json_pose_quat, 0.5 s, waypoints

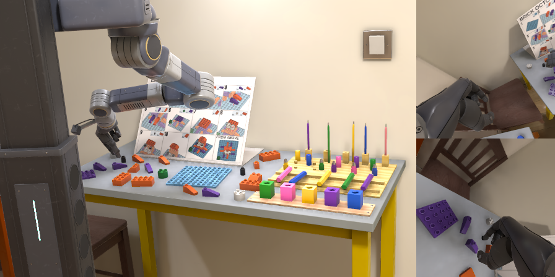R 444 -10 56, 22 -30 -93, 81 59 0, 14, tips 15 26 124, 15 68 126, 6 43 74, -10 41 66, -22 39 60. L 403 320 312, 0 -1 -100, -99 17 0, 14, tips 15 -26 124, 15 -68 126, 6 -44 74, -10 -40 66, -21 -39 60. Base. Camera -1320 -553 600, 95 12 -27, 11 -99 -7
{"right": {"position": [0.444, -0.010, 0.056], "rotation": [0.171, 0.445, 0.875, -0.085], "gripper": 0.014, "thumb": [0.015, 0.026, 0.124], "index": [0.015, 0.068, 0.126], "middle": [0.006, 0.043, 0.074], "ring": [-0.010, 0.041, 0.066], "little": [-0.022, 0.039, 0.060]}, "left": {"position": [0.403, 0.320, 0.312], "rotation": [0.002, 0.646, -0.763, 0.002], "gripper": 0.014, "thumb": [0.015, -0.026, 0.124], "index": [0.015, -0.068, 0.126], "middle": [0.006, -0.044, 0.074], "ring": [-0.010, -0.040, 0.066], "little": [-0.021, -0.039, 0.060]}, "base": [0.000, 0.000, 0.000]}

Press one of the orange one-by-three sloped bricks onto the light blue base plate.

{"right": {"position": [0.444, -0.013, 0.056], "rotation": [0.170, 0.445, 0.875, -0.083], "thumb": [0.015, 0.027, 0.124], "ring": [-0.010, 0.041, 0.065]}, "left": {"position": [0.402, 0.316, 0.314], "rotation": [0.001, 0.646, -0.764, 0.001], "gripper": 0.015, "index": [0.015, -0.067, 0.126], "ring": [-0.010, -0.041, 0.065]}, "base": [-0.032, -0.074, -0.139]}
